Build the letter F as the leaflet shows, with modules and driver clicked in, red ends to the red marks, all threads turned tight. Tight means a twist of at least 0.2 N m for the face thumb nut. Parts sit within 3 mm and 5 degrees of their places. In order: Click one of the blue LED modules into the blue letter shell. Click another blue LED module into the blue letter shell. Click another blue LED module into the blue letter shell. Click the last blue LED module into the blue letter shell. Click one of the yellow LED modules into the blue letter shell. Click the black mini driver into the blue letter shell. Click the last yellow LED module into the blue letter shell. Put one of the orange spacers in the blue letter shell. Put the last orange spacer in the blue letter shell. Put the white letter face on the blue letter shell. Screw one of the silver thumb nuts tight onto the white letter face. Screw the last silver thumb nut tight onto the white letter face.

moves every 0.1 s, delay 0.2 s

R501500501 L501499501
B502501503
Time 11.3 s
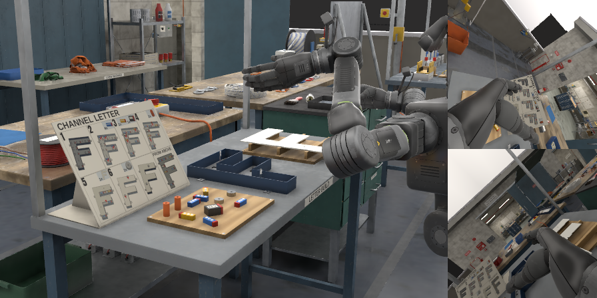C515 R600573714404505472472486595096t515488623i521606624m504606625r487607622l472604602e687639734 L525539620430510570566474570096t515512623i521394624m504394625r487393622l472396602e569577546

B505503509
B506503511
B504502507
B502501502
B501501502
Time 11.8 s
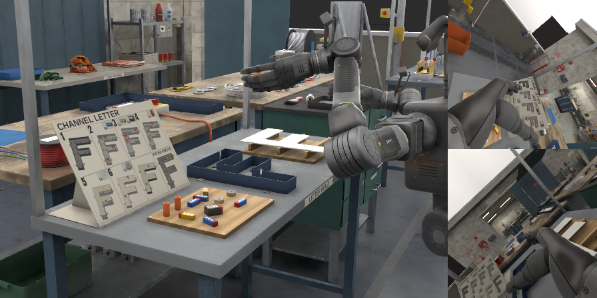C515 R596574713405506470469486594096t515488623i521606624m504606625r487607622l472604602e683639735 L523540618428510569565473572096t515512623i521394624m504394625r487393622l472396602e569577544

B502501504
B503501505
B504502506
B504502508
R500499501 B505503509
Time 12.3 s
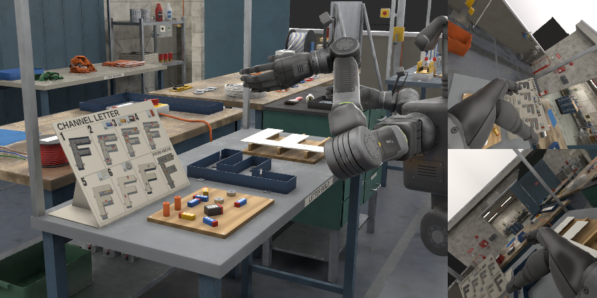C515 R594573713405505469468486594096t515488623i521606624m504606625r487607622l472604602e680639736 L522539616427510568564474572096t515512623i521394624m504394625r487393622l472396602e569577543

B506503510
B507504511
B507504513
B508504514
B508504514
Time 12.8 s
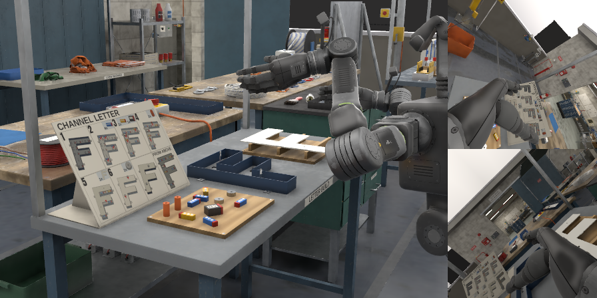C515 R588573711407505465464486592096t515488623i521606624m504606625r487607622l472604602e672639738 L520539612424510565561474575096t515512623i521394624m504394625r487393622l472396602e570577541

B508504514
B509505516
B509505516
B509505516
B510505517
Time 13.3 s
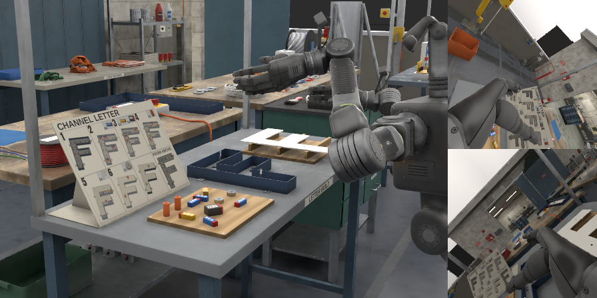C515 R579573708409505460459486590096t515488623i521606624m504606625r487607622l472604602e662639740 L517539606421510560556474578096t515512623i521394624m504394625r487393622l472396602e570577538

B510505517
B510505517
B509505516
B509505516
B509505516
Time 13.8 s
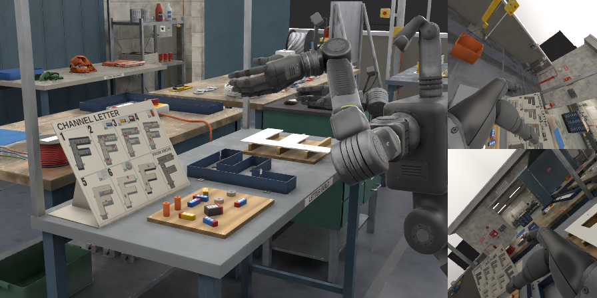C515 R569573705411505454454486587096t515488623i521606624m504606625r487607622l472604602e650639742 L513540599417510555551474582096t515512623i521394624m504394625r487393622l472396602e571577534

B509505516
B508504515
B508504514
B508504513
B507504512
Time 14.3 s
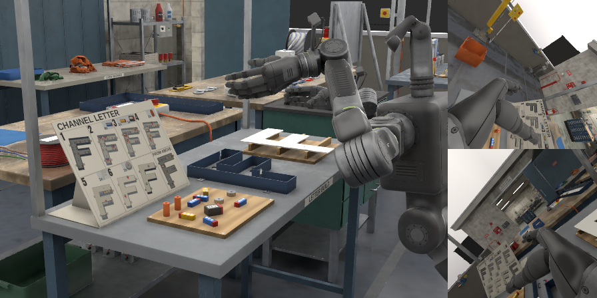C515 R560573701414505449449486585096t515488623i521606624m504606625r487607622l472604602e639639743 L511540592414510550546474585096t515512623i521394624m504394625r487393622l472396602e573577531

B506503511
B506503510
B505503508
B504502507
B503501506
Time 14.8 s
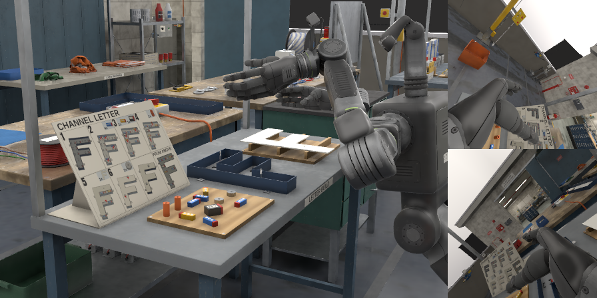C515 R554573699416505445445486583096t515488623i521606624m504606625r487607622l472604602e631639743 L509539587412510547543474586096t515512623i521394624m504394625r487393622l472396602e573577529

B503501505
B502501503
hold
hold
hold
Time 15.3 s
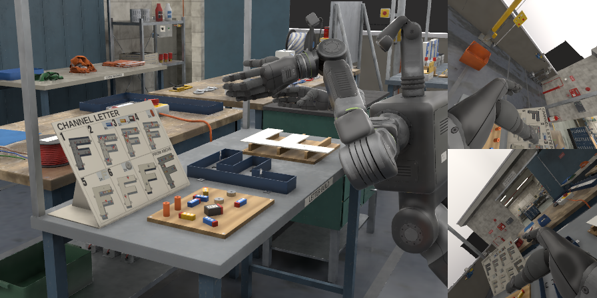C515 R552573698417505444444486582096t515488623i521606624m504606625r487607622l472604602e628639743 L509540586412510546542474587096t515512623i521394624m504394625r487393622l472396602e574577528

hold
hold
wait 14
R500500502501500500500
R500503504503501499500
R499506507506502498500e506495510
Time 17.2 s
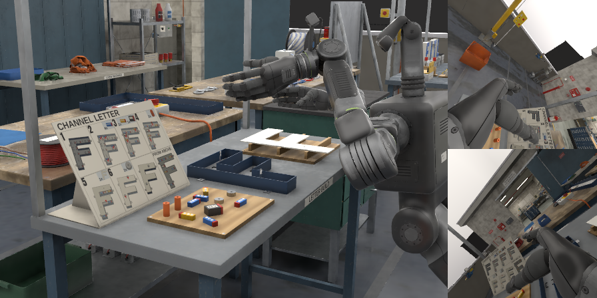C515 R552573697417505444444486582096t515488623i521606624m504606625r487607622l472604602e628639743 L509540585412510546542474587096t515512623i521394624m504394625r487393622l472396602e574577528

R499510511509503497500e510491517
R499513516512503495500e514488522
R499516520515504494500e518485525
R499518525517505493500e522481528
R501521531519507492500e527478530
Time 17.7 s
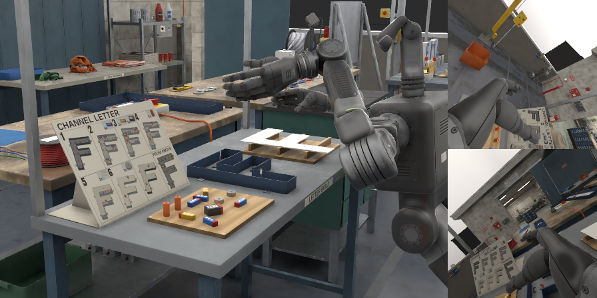C515 R551579703416518450446477581096t515488623i521606624m504606625r487607622l472604602e633636749 L509540585412510546542474587096t515512623i521394624m504394625r487393622l472396602e574577528

R503522538521508491500e532474531
R506522545522509489500e536471530
R509521551522510488500e540468528
R514519555522510487500e543466524
R519517560522511487500e546464521
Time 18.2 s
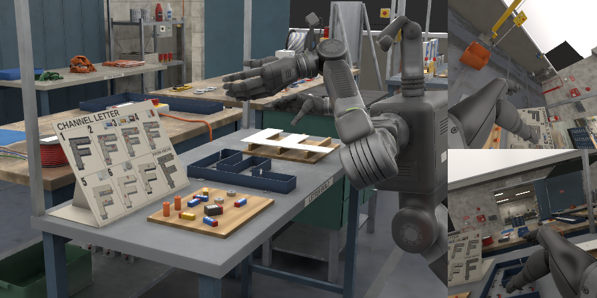C515 R553592725416550477452454575096t515488623i521606624m504606625r487607622l472604602e652621767 L509539586412510546542474587096t515512623i521394624m504394625r487393622l472396602e574577528

R524514563520513486500e548465517
R529512565519514486500e549464511
R534507563517513486500e549465505
R538505562516513486500e549467500
R541502558514513487500e545470495
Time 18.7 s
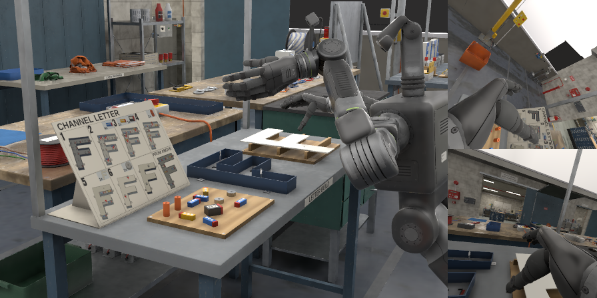C515 R567601758431570516454440566096t515488623i521606624m504606625r487607622l472604602e677602775 L509539586412510546542474587096t515512623i521394624m504394625r487393622l472396602e574577528

R541500553512513489500e542473492
R541499547510513490500e537477490
R539498540508511491500
R535498532506509492500
R530497526505508493500
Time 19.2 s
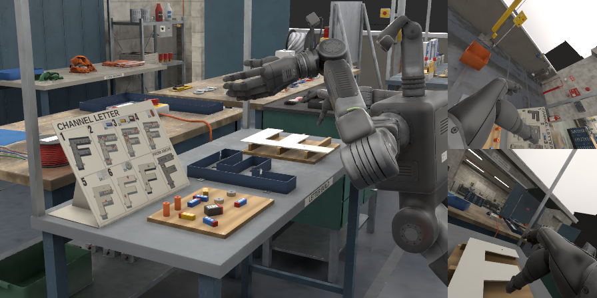C515 R589601785452576544456436563096t515488623i521606624m504606625r487607622l472604602e699589770 L509539586412510546542474587096t515512623i521394624m504394625r487393622l472396602e574577528

R523497520504507495500
R515499514502505497500
R507500507501502498500
hold
R500499501
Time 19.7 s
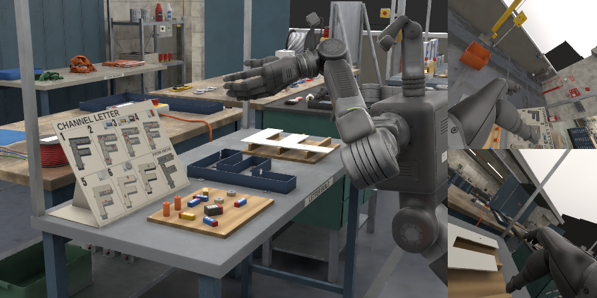C515 R600600795463576553457436563096t515488623i521606624m504606625r487607622l472604602e707585766 L509539586412510546542474587096t515512623i521394624m504394625r487393622l472396602e574577528

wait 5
R498500501
hold
hold
hold
B502501503
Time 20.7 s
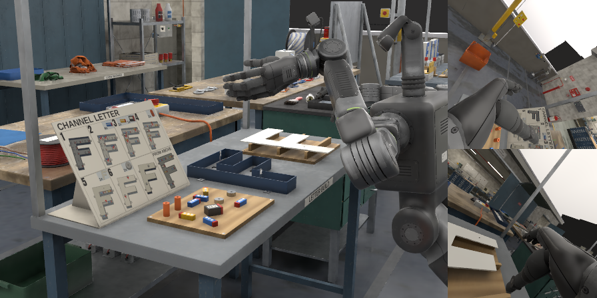C515 R600600795463576553457436563096t515488623i521606624m504606625r487607622l472604602e707585767 L509539586412510546542474587096t515512623i521394624m504394625r487393622l472396602e574577528

B508505516
B515509532
B520512541
B519512538
B512507523
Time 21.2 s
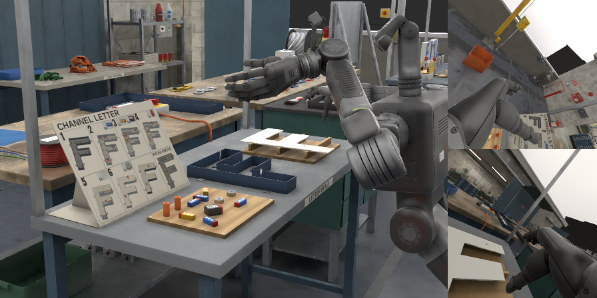C515 R582600792459576550452436559096t515488623i521606624m504606625r487607622l472604602e690585772 L508539576408510538535474590096t515512623i521394624m504394625r487393622l472396602e577577523

hold
hold
hold
hold
hold
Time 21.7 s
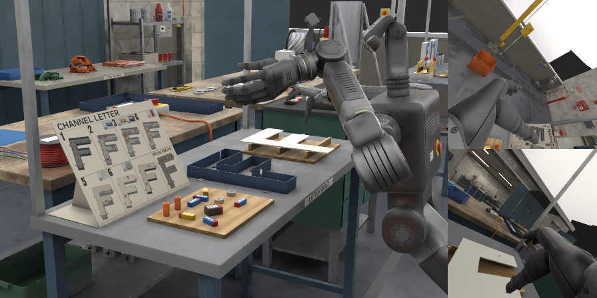C515 R573600790457576548450435557096t515488623i521606624m504606625r487607622l472604602e682585774 L508539571407510535531474591096t515512623i521394624m504394625r487393622l472396602e579577521

hold
hold
hold
hold
hold
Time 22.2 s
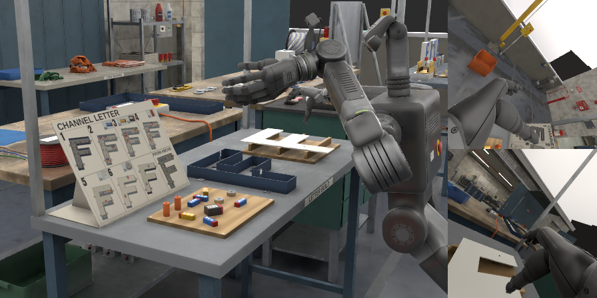C515 R572600789457577548449436557096t515488623i521606624m504606625r487607622l472604602e682585774 L507539571407510535531474591096t515512623i521394624m504394625r487393622l472396602e579577521

hold
Li499500500m500508500r500503501
Li497500500m500530494r500525500l501510505
Li495500500m501552474r501555484l504540505
Li495500500m502549454r502557458l507561483
Lm502527459r502535448l506549456
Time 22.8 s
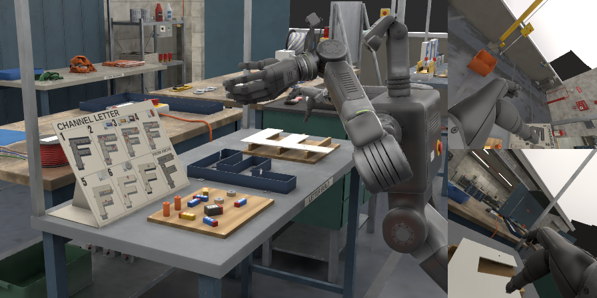C515 R572600789457576548449436557096t515488623i521606624m504606625r487607622l472604602e682585774 L507539571407510535531474591085t515512623i518395624m504429616r488425620l473413609e579577521

Lr501511468l503521457
Lm500502493
Lm500501498r501500498l500499492
Lr501500498l500499497
Lr500500498l500500498
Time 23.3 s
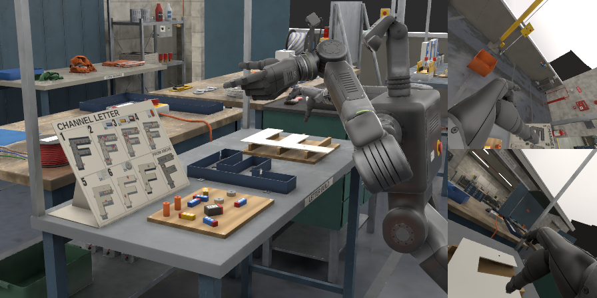C515 R572600789457576548449436557096t515488623i521606624m504606625r487607622l472604602e682585774 L507539571407510535531474591072t515512623i515395624m506456575r490460571l479461563e579577521

Lr500500497
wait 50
L499500501
L497501504500502499500
L496502507500504498500
L494503510500506497500
L493504513500508497500e502498500
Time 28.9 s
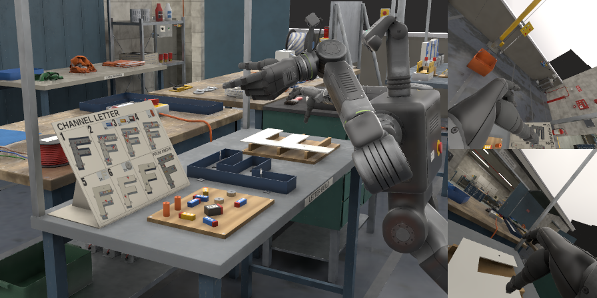C515 R572600789457576548449436557096t515488623i521606624m504606625r487607622l472604602e682585774 L507540572408511537533473590072t515512623i515395624m506457575r490460567l478461560e578577521

L491505516500511496500e503499499
L492505519501513496500e502499500
L492505523502515495500e500499500
L492506526502516495500e500498500
L492505528503518495500e499499500
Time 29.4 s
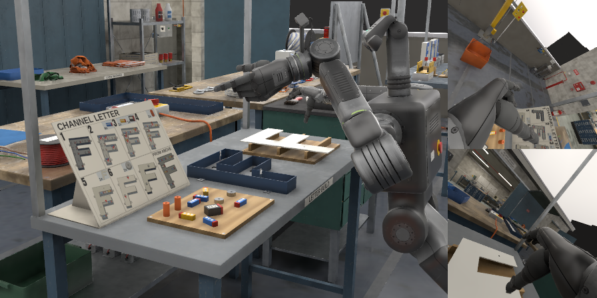C515 R572600789457576548449435557096t515488623i521606624m504606625r487607622l472604602e682585774 L504542580416516552546470583072t515512623i515395624m506457575r490460567l478461560e578577521

L494503530505520496500e500500500
L496501531507521496500e500499500
L498498532509522497500e500499500
L499493532512522498500e499498501
L500489530514522499500e500499500
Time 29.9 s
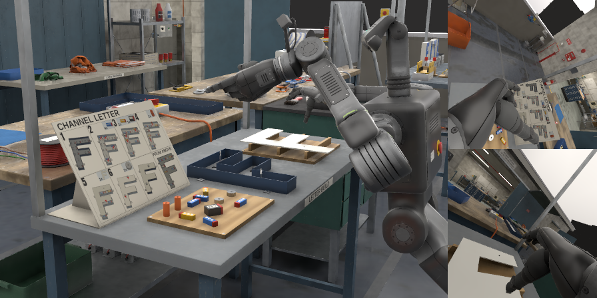C515 R572600789457576548450435557096t515488623i521606624m504606625r487607622l472604602e682585774 L502544598444515581571458557072t515512623i515395624m506457575r490460567l478461560e578576521

L501483526517521500500e500498501
L501476521520519501500e501498500
L499470515523517502500e500498500
L495463507526515504500e499499500
L491459497529511505500e500499500
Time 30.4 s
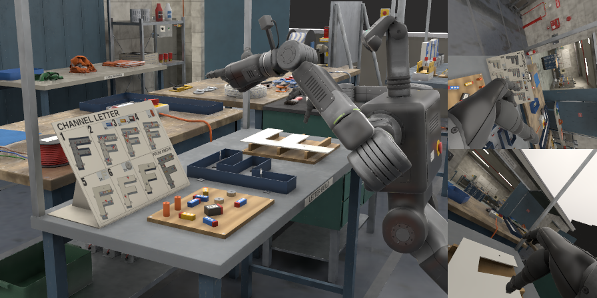C515 R572600789457577548449436557096t515488623i521606624m504606625r487607622l472604602e682585774 L504535610473490596583448517072t515512623i515395624m506457575r490460567l478461560e577575521

L485457486532506505500e499498501
L480456474533502504500e500498500
L474457463536498503500e498497501
L471462456538495500500e496499501
L471470455539496495500e493500502
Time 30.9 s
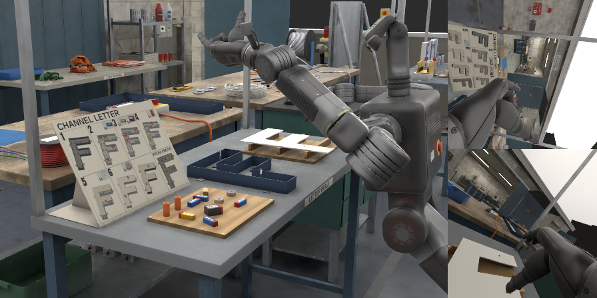C515 R572600789457576548449436557096t515488623i521606624m504606625r487607622l472604602e682585774 L496509601488434574588459477072t515512623i515395624m506457575r490460567l478461560e576574522

L474479461540500490500
L476489472539505485500
L478498483538509482500e485504504
L477505489538511480500e482507505
L475514494536511478500e482506506
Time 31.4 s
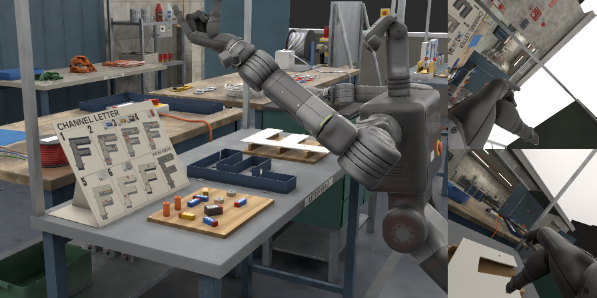C515 R572600789457576548449436557096t515488623i521606624m504606625r487607622l472604602e682585774 L482499580471406516579467449072t515512623i515395624m506457575r490460567l478461560e571574523

L474523498534512475500e484505506
L473531504532512473500e484505506
L475536509530511471500e483505507
L478543515527511469500
L481549520525511468500
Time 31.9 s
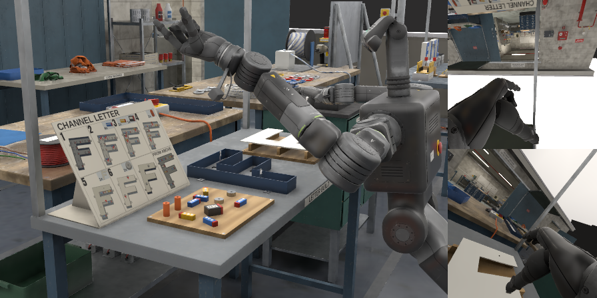C515 R572600789457576548449435557096t515488623i521606624m504606625r487607622l472604602e682585774 L467513578431432474553478418072t515512623i515395624m506457575r490460567l478461560e562577526

L484554522522509467500
L485562521518507464500
L485569516512505461500
L486576510508503459500
L490582505504503457500
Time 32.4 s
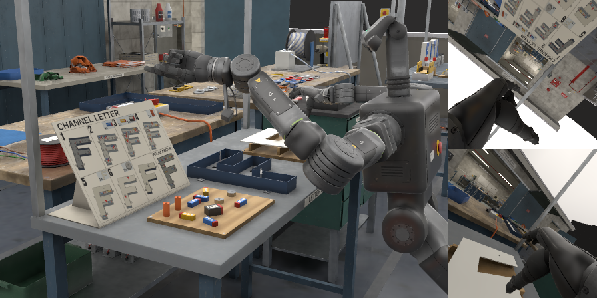C515 R572600790457577548449436557096t515488623i521606624m504606625r487607622l472604602e682585774 L458541587405488471531486406072t515512623i515395624m506457575r490460567l478461560e556579529

L497583501500504457500e485507509
Re500499500 L505579501498506458500e486504509
L514571502498508460500e486503508
L521561504498510463500e486505510
L526550505499512465500e486504510
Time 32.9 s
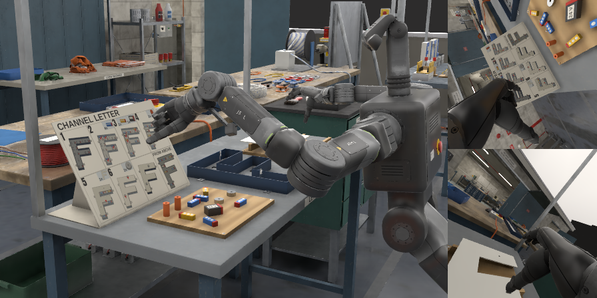C515 R572600789458577548449436557096t515488623i521606624m504606625r487607622l472604602e682585774 L458590590425563479504472404072t515512623i515395624m506457575r490460567l478461560e547583535

L528540506501513468500e488502509
L529531505503514471500e490500508
L529523505503514474500
L528516504504514476500
L524510504505513479500
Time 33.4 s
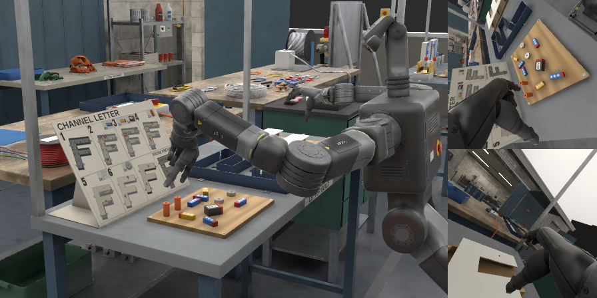C515 R572600790457576548449436557096t515488623i521606624m504606625r487607622l472604602e682585774 L474611593466594494467482407072t515512623i515395624m506457575r490460567l478461560e542584539

L521506503506512482500e492500507
L519503502506512484500e492498507
L516500501505510487500e494500506
L514498501505509489500e495500505
L512497500504507491500
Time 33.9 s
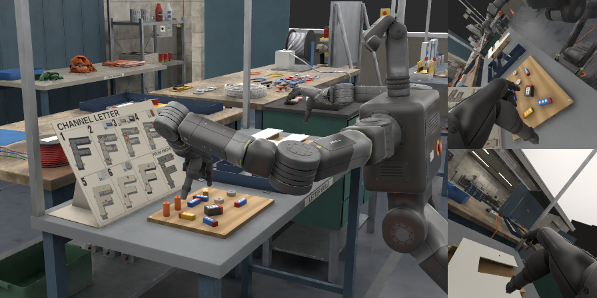C515 R572600790458577548449436557096t515488623i521606624m504606625r487607622l472604602e682585774 L486615594497600507445504416072t515512623i515395624m506457575r490460567l478461560e538585543

L509497500504506492500
L507498500503504494500
L504499500502503496500
hold
L501499500
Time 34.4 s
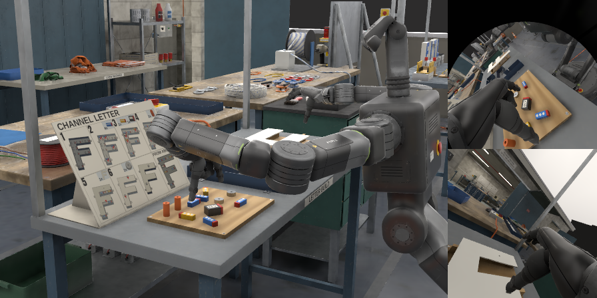C515 R572600790457577548449436557096t515488623i521606624m504606625r487607622l472604602e682585774 L491614595510599513439517423072t515512623i515395624m506457575r490460567l478461560e536585544

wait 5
L501498501
hold
hold
hold
hold
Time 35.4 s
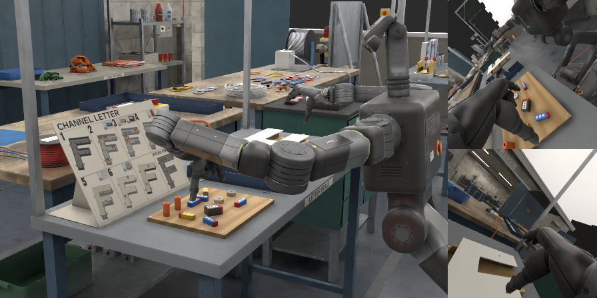C515 R572600790458577548449436557096t515488623i521606624m504606625r487607622l472604602e682585774 L491614595511598513438517423072t515512623i515395624m506457575r490460567l478461560e536585545

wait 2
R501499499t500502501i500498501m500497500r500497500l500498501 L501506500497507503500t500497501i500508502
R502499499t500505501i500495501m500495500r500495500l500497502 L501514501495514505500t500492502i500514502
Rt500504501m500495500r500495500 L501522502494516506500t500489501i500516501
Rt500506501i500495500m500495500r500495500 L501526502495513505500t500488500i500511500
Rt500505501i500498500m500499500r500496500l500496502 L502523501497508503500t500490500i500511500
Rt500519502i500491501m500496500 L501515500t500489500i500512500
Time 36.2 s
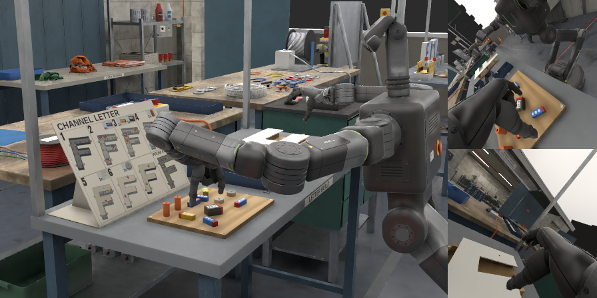C515 R572600789458577548449436557092t515493624i521599625m504600625r488600622l472601604e682585774 L491622595505600505424507436051t515500625i515412625m506457575r490460567l478461560e534587547

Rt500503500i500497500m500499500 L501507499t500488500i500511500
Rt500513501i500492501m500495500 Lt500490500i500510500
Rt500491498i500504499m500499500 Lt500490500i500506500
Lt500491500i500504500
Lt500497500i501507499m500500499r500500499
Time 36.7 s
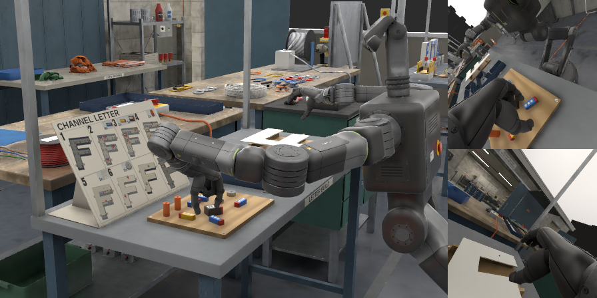C515 R572600789458577548449436557072t515507626i521592626m504596625r488598622l472598606e682585774 L491627595505600504422506438029t515485625i515427626m506457575r490460567l478461560e534588547

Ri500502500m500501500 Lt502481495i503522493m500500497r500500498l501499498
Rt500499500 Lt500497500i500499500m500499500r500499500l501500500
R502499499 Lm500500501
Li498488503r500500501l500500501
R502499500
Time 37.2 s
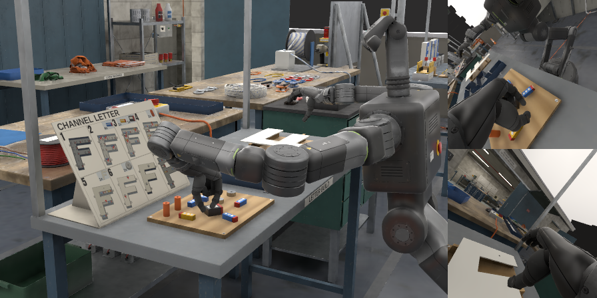C515 R572600789458577548449436557087t515496624i521598625m504597625r488598622l472598606e682585774 L491627595505600504422506438011t516472623i516437624m506456573r490460566l479461559e534588547

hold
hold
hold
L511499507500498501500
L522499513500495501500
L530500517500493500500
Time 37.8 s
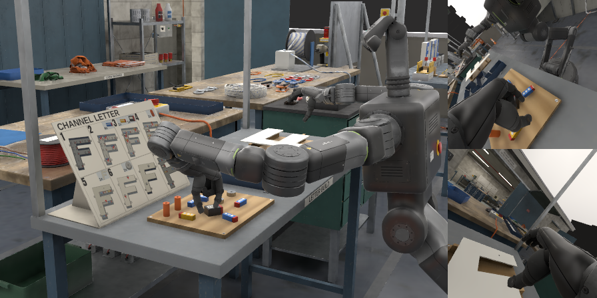C515 R573600789458577548449436557086t515496624i521598625m504597625r488598622l472598606e683585774 L491627595505600504422506438018t515477625i515430625m506457574r490460566l479461560e534588547

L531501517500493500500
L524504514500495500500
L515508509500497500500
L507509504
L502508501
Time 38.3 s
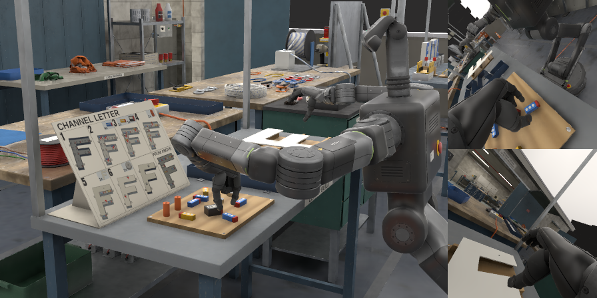C515 R573600789457577548449436557086t515496624i521598625m504597625r488598622l472598606e683585774 L504628603503600503429504430018t515477625i515430625m506457574r490460566l479461560e542587539

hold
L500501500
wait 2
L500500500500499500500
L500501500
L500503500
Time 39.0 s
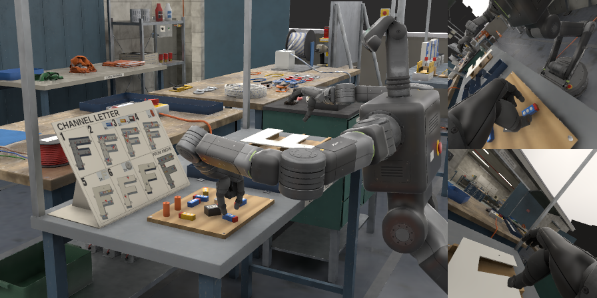C515 R573600789457577548449436557086t515496624i521598625m504597625r488598622l472598606e683585774 L505631603503600504429505429018t515477625i515430625m506457574r490460566l479461560e542587539

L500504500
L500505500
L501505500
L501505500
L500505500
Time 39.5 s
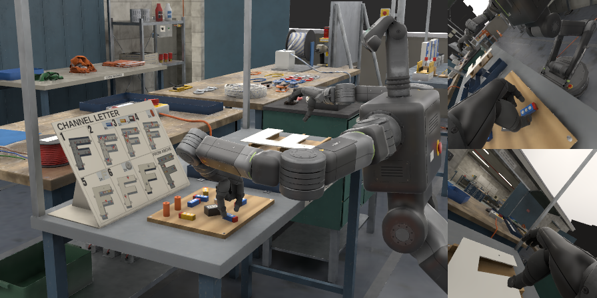C515 R573600789457577548449436557086t515496624i521598625m504597625r488598622l472598606e683585774 L505633603503600504430505429018t515477625i515430625m506457574r490460566l479461560e542588539

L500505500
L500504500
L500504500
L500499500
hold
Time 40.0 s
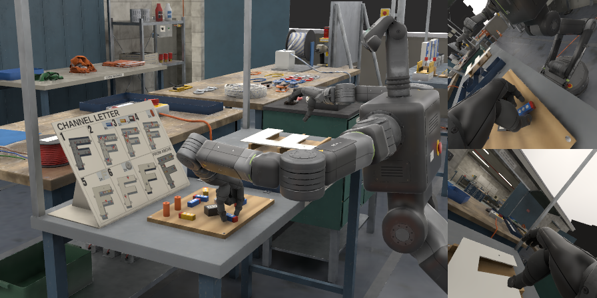C515 R573600789457577548449436557086t515496624i521598625m504597625r488598622l472598606e683585774 L505636603503600504430505429018t515476625i515430625m506457574r490460566l479461560e542588539

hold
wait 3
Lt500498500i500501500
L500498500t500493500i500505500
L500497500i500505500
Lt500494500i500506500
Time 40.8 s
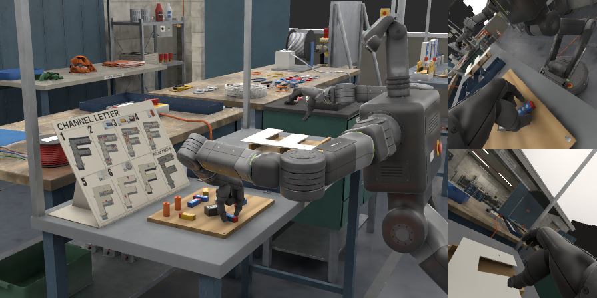C515 R573600789457577548449436557086t515496624i521598625m504597625r488598622l472598606e683585774 L505636603503600504430505429015t515474625i515431626m506457574r490460566l479461560e542588539

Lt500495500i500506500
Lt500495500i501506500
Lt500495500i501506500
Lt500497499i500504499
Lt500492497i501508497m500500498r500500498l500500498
